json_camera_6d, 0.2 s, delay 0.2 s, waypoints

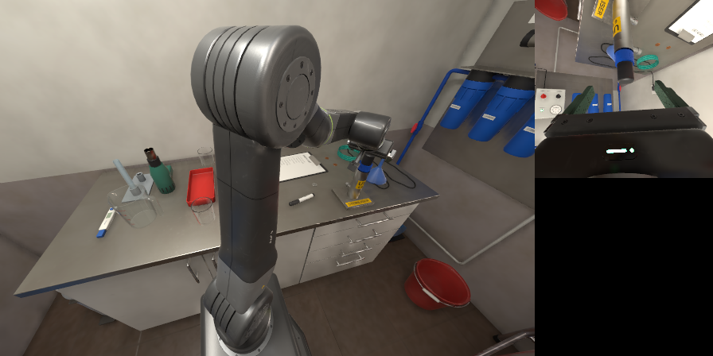R 365 -90 633, 49 13 86, -76 -41 50, 110. Base. Camera 610, 0 -77 -64
{"arm": {"position": [0.365, -0.090, 0.633], "rotation": [-0.420, 0.902, 0.105, -0.762, -0.413, 0.499], "gripper": 0.110}, "base": [0.000, 0.000, 0.000]}

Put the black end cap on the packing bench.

{"arm": {"position": [0.394, -0.081, 0.694], "rotation": [-0.426, 0.899, 0.099, -0.764, -0.416, 0.493], "gripper": 0.062}, "base": [0.000, 0.000, 0.000]}
